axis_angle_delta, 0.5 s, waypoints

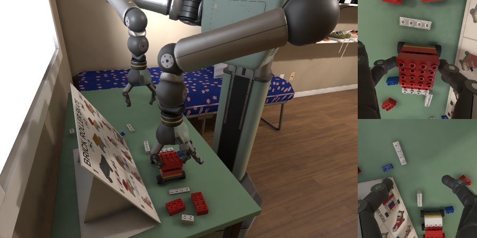R 384 -252 136, 1 -1 -100, -83 55 -1, 75, tips 0 -48 145, 23 103 129, 0 45 146, -23 99 132. L 536 52 88, -4 3 -100, 83 -56 -5, 57, tips 0 39 144, 23 -84 143, 0 -36 146, -23 -78 145. Base. Camera 927 355 530, -70 -51 -50, -62 79 5

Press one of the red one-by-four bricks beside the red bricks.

right position: 0.0 0.0 0.0; gripper: 7.6; thumb: 0.0 0.0 0.0; index: 0.0 0.0 0.0; middle: 0.0 0.1 0.0; ring: 0.0 0.3 -0.3
left position: 0.0 -0.1 -0.6; rotation: 0.21 -0.98 -0.04 0.1; gripper: 4.2; thumb: 0.0 -2.9 -0.8; index: 0.0 -0.4 -0.3; middle: 0.0 4.0 -1.4; ring: 0.0 0.0 0.0
base: 0.0 0.0 0.0
